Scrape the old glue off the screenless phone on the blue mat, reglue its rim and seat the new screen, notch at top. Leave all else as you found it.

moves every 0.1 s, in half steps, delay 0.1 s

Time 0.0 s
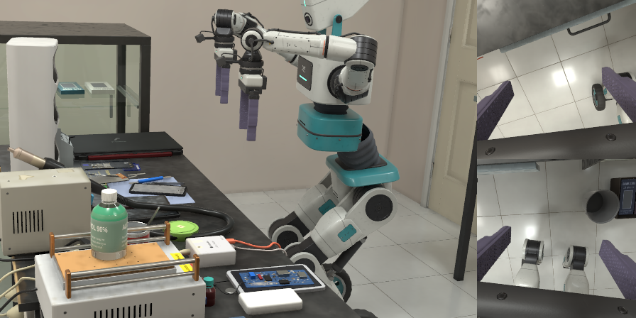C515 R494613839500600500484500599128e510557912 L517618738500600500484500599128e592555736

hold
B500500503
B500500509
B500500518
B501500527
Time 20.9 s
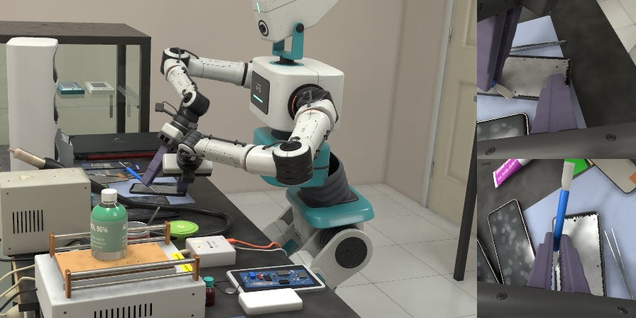C515 R448653719452582470518542589010e457580808 L471656722483567572597501522000e542606627

R527506498
R525506497
R523504497
R527504498
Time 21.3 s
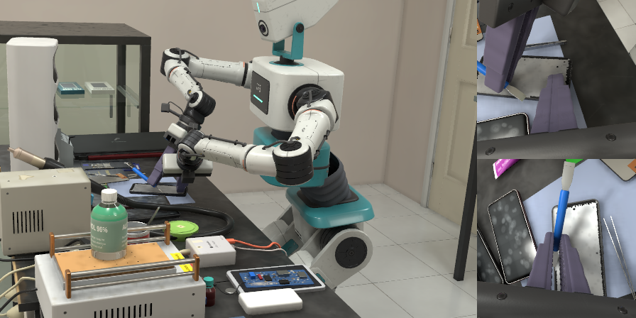C515 R453653719452583470518542589010e457580806 L471656722483567572597501522000e542606627

R529506498
R525506497
R523504497
R521506497
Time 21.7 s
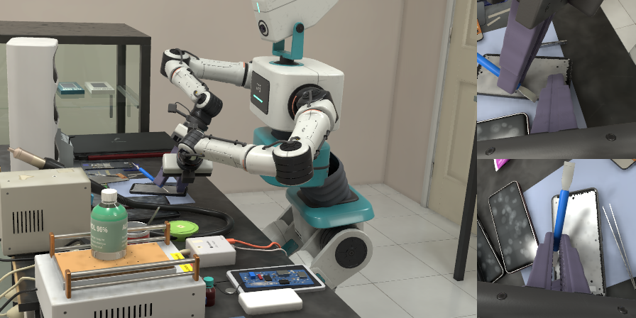C515 R457653719452582470518542589010e457581804 L471656722483567572597501522000e542606627

R514504498
hold
R504504499
hold
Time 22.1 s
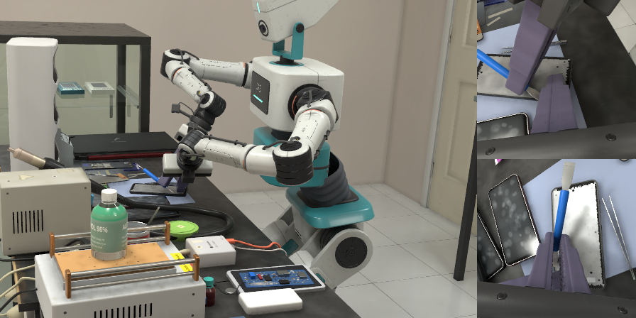C515 R459653719452583470518542589010e457581804 L471656722483567572597501522000e542606626

hold
R500504498
L504518499496502497500
R498502500 L505512497494510497500
R496498501e502490500 L507506495490520497500
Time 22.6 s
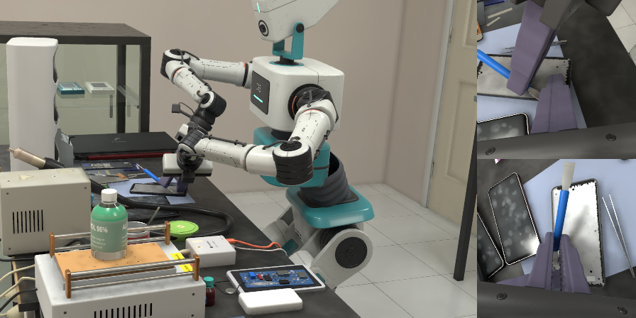C515 R459653719453583470518542589010e457581804 L471656722484567572598501521000e541606627

R491492505500500502500 L506496489486530496500
R487486508499502506500 L499484476484534498500
R491484517499502508500 L483478463490522499500
R501486524499504510500 L464482456
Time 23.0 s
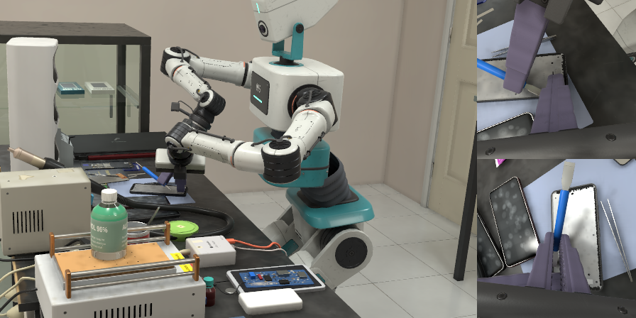C515 R458652720451582470517543589010e458579805 L472654719498573568600501502000e534605629

R509490520498506512500 L434490470
R515492508498508514500 L410498491500500500540e433500533
R517498496498508516500 L409504511498500500540
R514500488498506514500 L422506525498500502540
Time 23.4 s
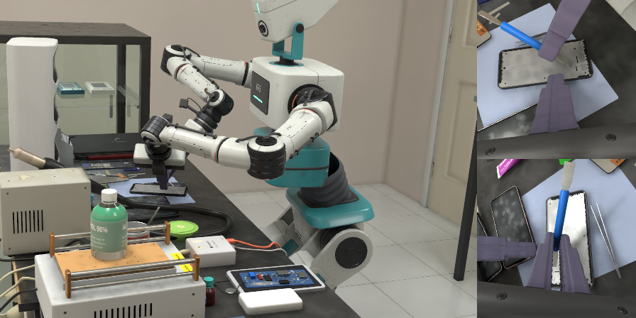C515 R460649723442576471517546587010e459577801 L456652713501574567600500498000e520605636

R510500485499504510500 L452510536500500502540
R506502487499504508500 L482514538500498502540
R501506490 L498518526500498502523
R497506493 L500520512500498500500
